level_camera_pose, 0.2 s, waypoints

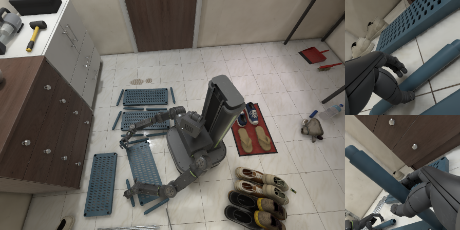R -480 1397 454, 21 0 -98, -98 0 -21, 29, tips 13 17 105, 20 58 106, 5 58 105, -8 34 56, -18 33 50. L -420 1532 84, -8 100 -3, 93 8 37, 38, tips 13 -13 104, 21 -64 105, 7 -64 105, -8 -34 52, -18 -33 46. Base. Camera 1559, -3 87 49, 100 3 0
R380849363521500402402500479029t500500500i500500500m500500500r500500500l500500500 L395883271492600497593508537038t500500500i500500500m500500500r500500500l500500500 B500500500

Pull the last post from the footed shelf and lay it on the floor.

R380849363521501402402500479019t500506500i500494500m500495500 L394873276493600499594507534039t500499500i499499500m500499500r500501503l501501503
